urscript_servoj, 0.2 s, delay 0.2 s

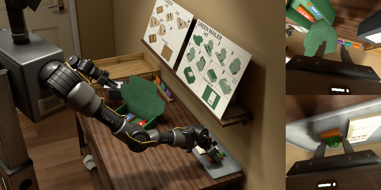R joints 30 26 12 47 -21 -49 22, 646 -586 803, 49 -20 -85, 38 93 0, 49. L joints 22 14 -21 105 -58 -51 59, 565 68 947, 58 -51 -64, 59 80 -11, 45. Torso joints 840. Base. Camera -451 -1229 1969, 57 61 -55, 72 -69 0
servoj([0.5290, 0.4495, 0.2131, 0.8275, -0.3676, -0.8516, 0.3906]) # right
rq_move(140) # right
servoj([0.3766, 0.2438, -0.3724, 1.8401, -1.0043, -0.8863, 1.0257]) # left
rq_move(152) # left
set_torso([0.840])
set_base([0.000, 0.000, 0.0000])

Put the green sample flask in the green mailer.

servoj([0.4911, 0.4446, 0.2401, 0.9231, -0.3993, -0.9100, 0.4195]) # right
rq_move(164) # right
servoj([0.3759, 0.2444, -0.3720, 1.8427, -1.0059, -0.8865, 1.0278]) # left
set_base([0.000, 0.000, -0.0002])
